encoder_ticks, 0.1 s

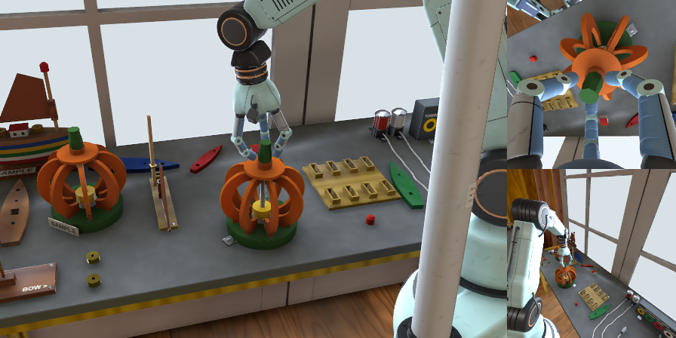R joints -27 17 105 -8 63 7, 372 176 201, -14 -13 -98, 90 39 -18, 40, tips 0 -28 147, 25 14 147, -24 14 146. Torso joints 278. Base. Camera -351 691 737, 69 -47 -55, -55 -84 3
1739,2239,3237,1962,2762,2132,40,0,-28,147,25,14,147,-24,14,146,278,0,0,2048

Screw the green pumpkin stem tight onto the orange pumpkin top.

1742,2226,3257,1967,2735,1846,40,0,-28,147,25,14,146,-25,14,146,278,0,0,2048
